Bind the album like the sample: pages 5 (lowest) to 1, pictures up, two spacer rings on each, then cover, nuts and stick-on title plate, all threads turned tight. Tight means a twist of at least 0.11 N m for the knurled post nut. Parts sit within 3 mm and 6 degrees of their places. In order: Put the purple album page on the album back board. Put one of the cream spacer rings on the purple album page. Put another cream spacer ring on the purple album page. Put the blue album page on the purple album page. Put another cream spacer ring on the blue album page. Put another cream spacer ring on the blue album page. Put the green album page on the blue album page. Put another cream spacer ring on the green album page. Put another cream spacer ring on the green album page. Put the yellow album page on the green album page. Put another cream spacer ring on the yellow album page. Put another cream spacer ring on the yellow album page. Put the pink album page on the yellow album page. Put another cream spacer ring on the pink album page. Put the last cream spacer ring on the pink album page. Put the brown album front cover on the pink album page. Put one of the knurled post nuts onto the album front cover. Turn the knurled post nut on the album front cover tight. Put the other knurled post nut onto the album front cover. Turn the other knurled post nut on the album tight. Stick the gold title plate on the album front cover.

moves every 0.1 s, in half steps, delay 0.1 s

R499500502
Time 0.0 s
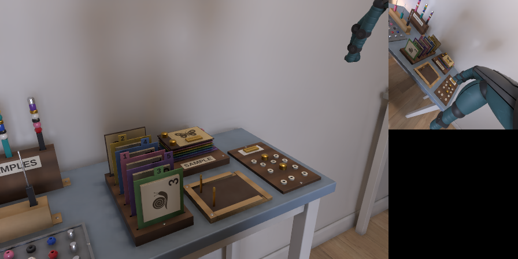C524 R564519339500600500446500584081t513490603i518589604m503590605e532473258

B501495500
B505483500
B510467500
B513454501
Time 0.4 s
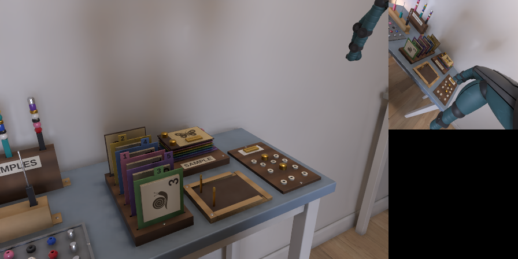C524 R567519343500600501446500584081t513490603i518589604m503590605e536473263

B515448501
B514449501
B512458500
B507473500
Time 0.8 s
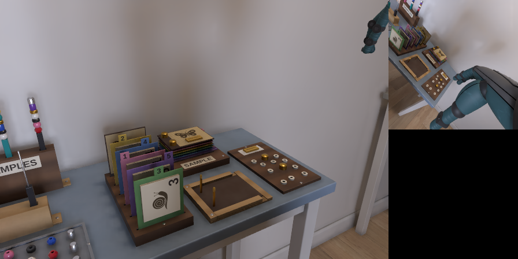C524 R582519360500600500446500584081t513490603i518589604m503590605e549473278

hold
hold
hold
hold
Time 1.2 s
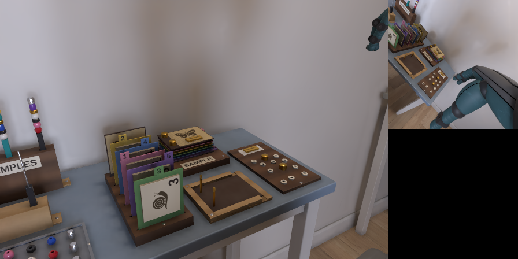C524 R583519361500600500446500584081t513490603i518589604m503590605e551473280

hold
hold
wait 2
R495502504497500501500
R486508510493502500500
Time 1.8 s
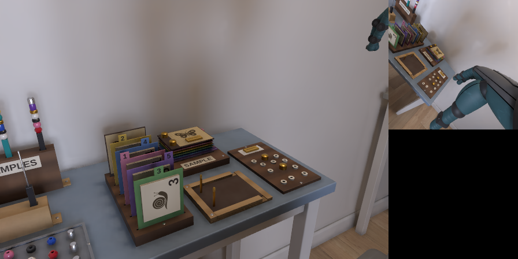C524 R583519361500600500446500584081t513490603i518589604m503590605e551473280

R472516517488504499500
R457522524482506498500e513500499
R441528530479510495500e517498500
R425532536478510493500e522498500
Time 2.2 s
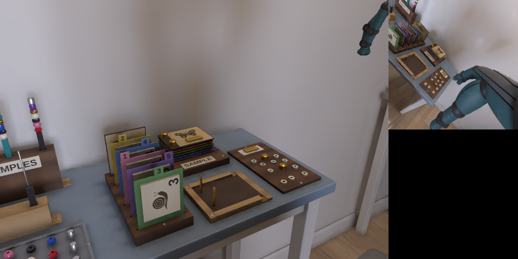C524 R578522363500600493448506585081t513490603i518589604m503590605e553473280

R410536541478512490500e518498505
R392538543482514488500e518498510
R377538543487514484500e518498512
R361534541494514484500e514498514
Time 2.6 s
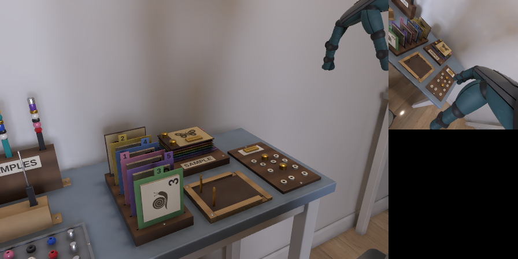C524 R563527369505598481455520587081t513490603i518589604m503590605e556473282

R347532537503510485500e512500518
R333528530509508490500e508500520
R322522517516504494500e504500519
R314516505522502500500e499500519
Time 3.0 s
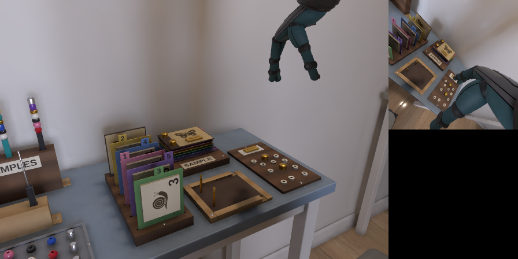C524 R539533375513597481462523590081t513490603i518589604m503590605e557473285

R312512489524498507500e497500515
R317508475523494513500e494500513
R330504463520492516500e492500512
R349500456517490518500
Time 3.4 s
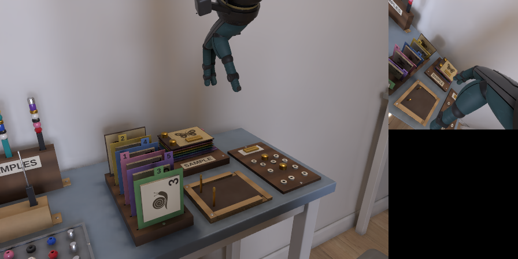C524 R508535373510599494460510591081t513490603i518589604m503590605e556473288

R373500453515490517500
R399498456510490517500
R429500466507492512500
R460500480
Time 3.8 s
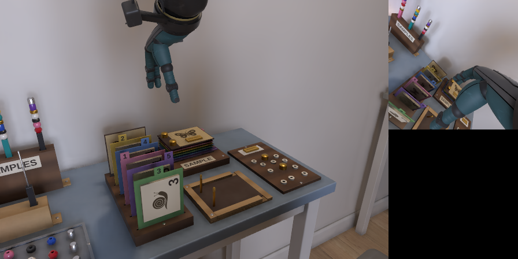C524 R487535366501600502455499589081t513490603i518589604m503590605e555473288

R483500493
hold
hold
hold
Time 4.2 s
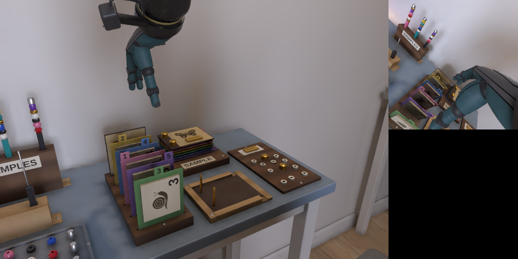C524 R483535364499600503453497588081t513490603i518589604m503590605e554473289

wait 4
R501498503499500502500t500505501i500495501m500495500
Rt500510501i500490501m500489500
Rt500511501i500488501m500488500
Rt500512500i500488500m500488500
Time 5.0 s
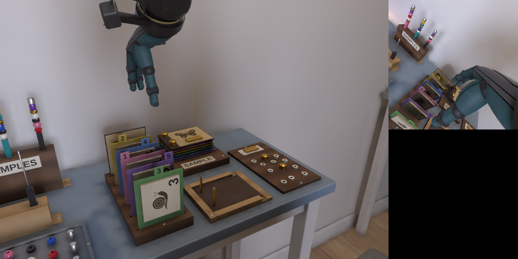C524 R483535364499600502454497589069t513498605i518579606m503580605e554473289

Rt500511500i500489500m500488500
R502500501t500511500i500489500m500488500
Rt500512500i500489500m500488500
Rt500511500i500488500m500488500
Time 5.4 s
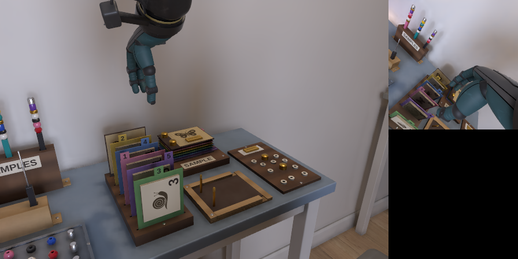C524 R483535364499600502454497589041t513512605i518565606m503566605e554473289

Rt500510500i500494500m500492500
Rt500505500i500494500m500495500
R501502503t500503500m500497500
R501510503m500499500e503510502
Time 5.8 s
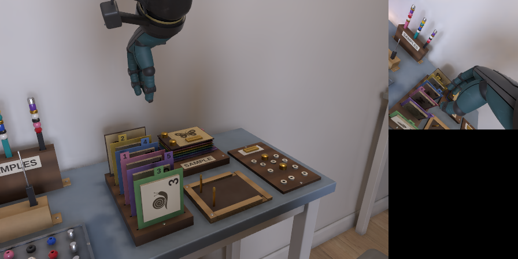C524 R483535364499600502454497589024t513520605i518557606m504557605e554473289

R501526503t501509498i500493498m500496499e503526502
R500544500t500503500i500499500m500499500e502544501
R500560500t500501500i500501500e500554500
R502566501e500556500
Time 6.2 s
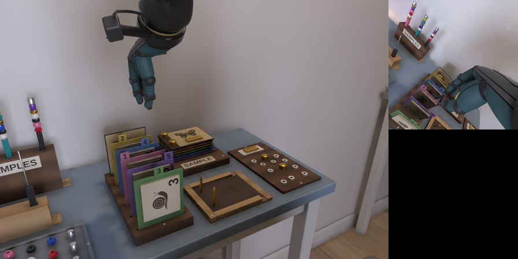C524 R483541364499600502454497588018t513524604i518554605m504555605e555478289

R501564503e500556500
R501560503e500556500
R501556503e500556500
R500554500e501556498
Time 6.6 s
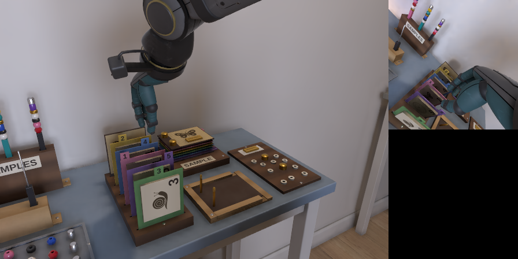C524 R483551364499600502454497588020t513523604i518556605m504555605e554488289

R500554500e501556498
R500548500e502556497
R501536503e504548498
R501518503
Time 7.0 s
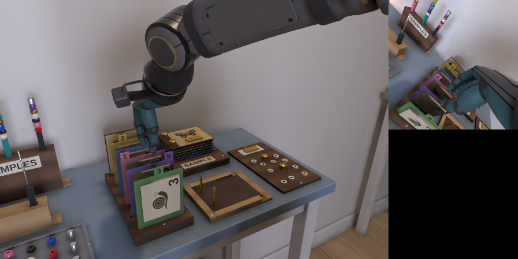C524 R483560364499600502454497588020t513523604i518556605m504556605e555497289

hold
hold
hold
hold
hold
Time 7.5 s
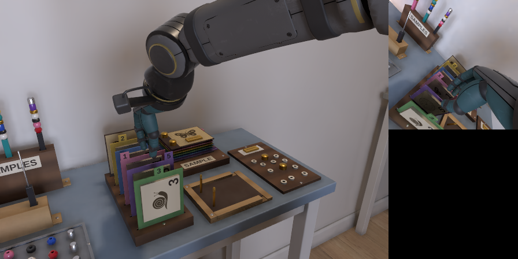C524 R483560364499600502454497589020t513523604i518556605m504556605e555498289

R500516500502500501500
R500530500
R498546499
R500552500
R500550500
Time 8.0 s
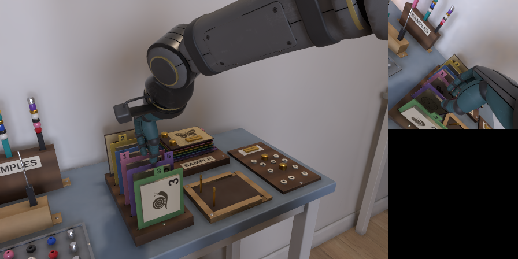C524 R483565364498600503454497589020t513523604i518556605m504556605e554498290

R502542501
R501528503
hold
hold
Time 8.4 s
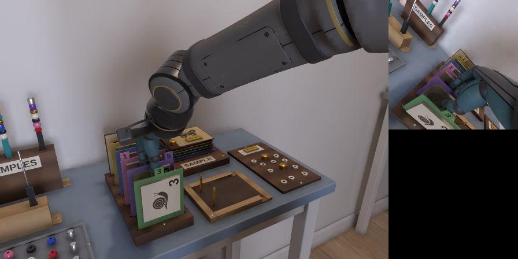C524 R483572364498600503454497588019t513524604i518556605m504556605e552498291

Rt500502500i500497500m500497500
Rt500504500i500495500m500495500
Rt500504500i500495500m500495500
Rt500504500i500495500m500495500
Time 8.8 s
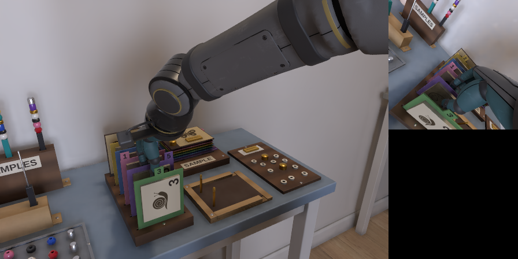C524 R483572364498600503454497588014t513526604i518552605m504552605e552499291

Rt500504500i500495500m500495500
Rt500504500i500494500
Rt500504500i500500499m500500499
Rt500504500
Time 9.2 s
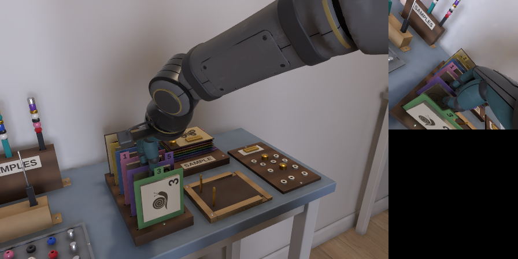C524 R483572364498600503454496588006t513531604i518548606m503549606e552499291

Rt500504500i500501499
Rt500502499i500494499m500496499
Rt500505498i499490498m500494499
Rt501508496i499489497m500493498
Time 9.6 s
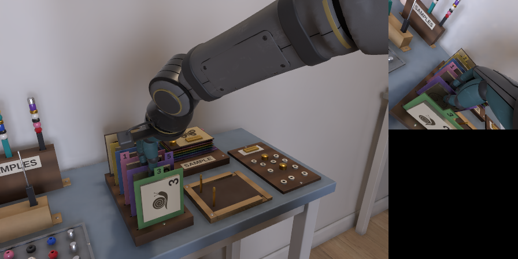C524 R483572364498600503454496588004t513532604i518548606m503549606e552499291

Rt501509496m500495498
hold
hold
R501480498
R503464499
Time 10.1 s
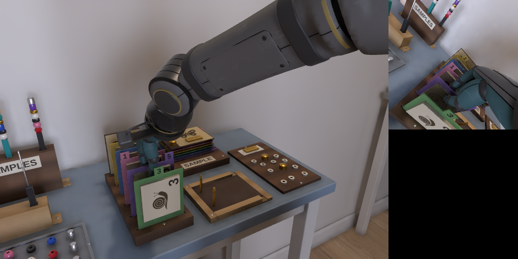C524 R483571364498600503454497589003t513532604i518548606m503548606e552499291

R514450505
R525448512499502502500
R546460521491508503500
R558470532482516505500t500502500i500496499
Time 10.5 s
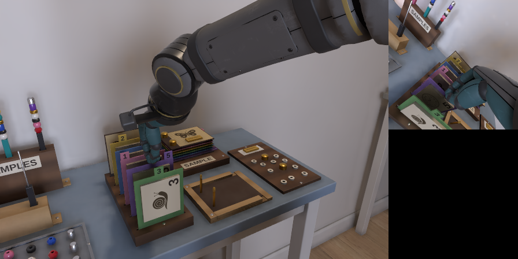C524 R487564366497600501456498590000t513538602i517544605m503544604e555498289

R565482536470528509500t501503499i500495498
R564490538461538512500t500495502i500499500m500500501
R562496537454544515500t500498502i500497500m500498501
R562500537451546515500t500499502m500497501
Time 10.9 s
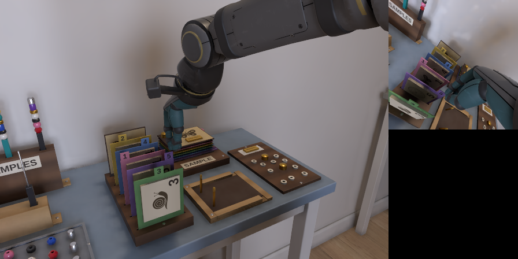C524 R496562371490598484472513595000t513535604i518544605m503544605e555498291

R563504535450546517500t500502501
R565508536450546517500t500502499i500497499m500499500
R558510532457542514500t501507498i499494498m500498499
Rt501504499i499495499
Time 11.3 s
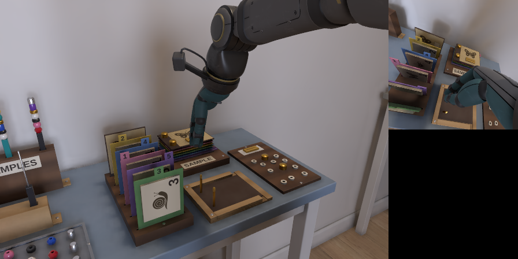C524 R506563376474589461494538592000t512535604i518543605m503542605e552499298

R518502510486512503500t501504499
R503500502
hold
R499500502500500500500
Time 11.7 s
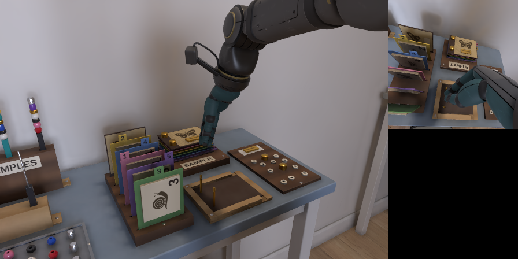C524 R508563377471586458498544590000t512535604i517543606m503541605e551500300

R500500500
hold
hold
Rt501503499i500497499
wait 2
R496490499506494499500
R489480495512488496500t500501499i500500499m500502500
R473472487523478491500t500494500i500507501m500508501
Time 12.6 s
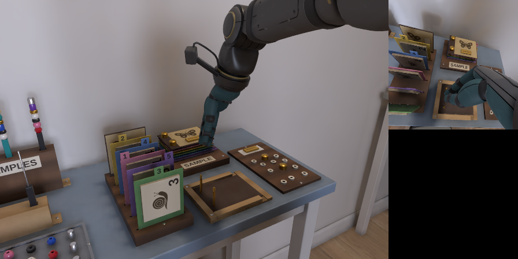C524 R507562377472587459496542591000t512535604i518543606m503542605e551500299

R459472479531470490500t500489500i501511501m500511501
R441474473539464488500t500488500i500512500m500512500
R431478466542460487500t501493500
R424484463543458486500i499504499
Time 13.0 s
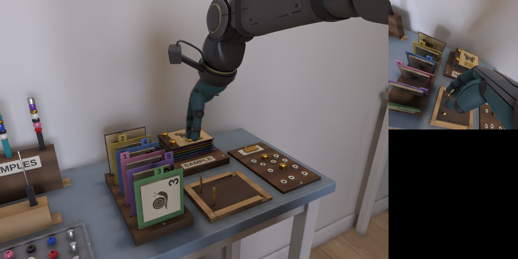C524 R500558373485595474481523595018t512524604i518554606m503554605e554499293

R421492459543458486500
R426502462541462486500t500499500
R436510466537466489500
R450518474527474492500
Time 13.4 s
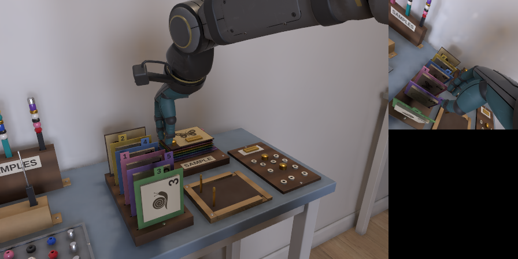C524 R488557367496600495461503592020t513523604i517556605m503556605e555498290

R463522483518482495500
R478516490508490498500
hold
hold
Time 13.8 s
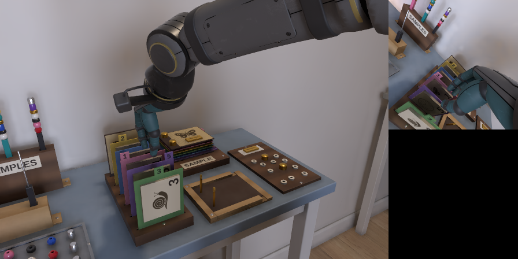C524 R483560365499600503453497588020t513523604i517556605m503556605e555498289

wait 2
R501516503
R501532503502500501500
R501548503
R501552503
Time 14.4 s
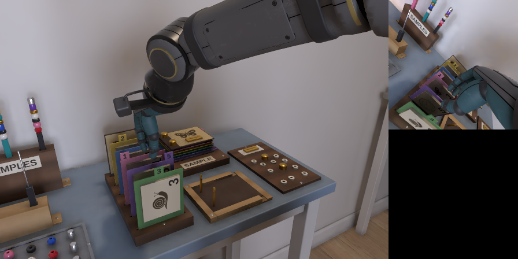C524 R483563365498600503453496588020t513523604i517556605m503556605e554498290

R501548503
R502542501
R500528500
hold
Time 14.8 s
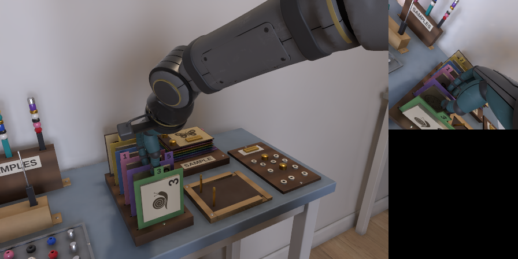C524 R483571365498600503453496588020t513523604i517556605m503556605e552499291

hold
Rt500502500i500498500m500498500
Rt500504500i500495500m500496500
Rt500504500m500496500
